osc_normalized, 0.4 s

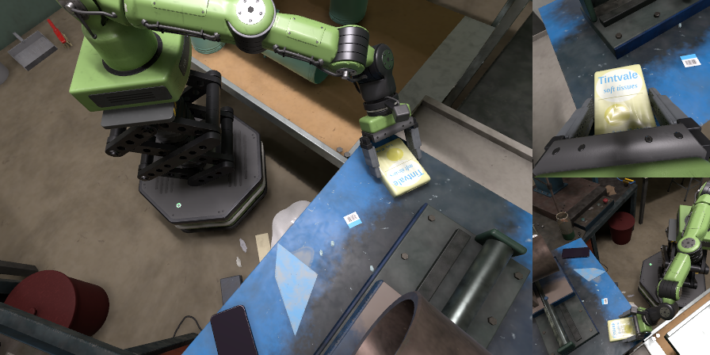R 610 -297 23, 25 -67 -70, -93 -36 0, 93. Camera 368 -583 644, -8 41 -91, 99 -6 -11

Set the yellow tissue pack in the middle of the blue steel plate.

[-0.003, -0.003, 0.066, 0.000, 0.000, 0.000, -0.77]
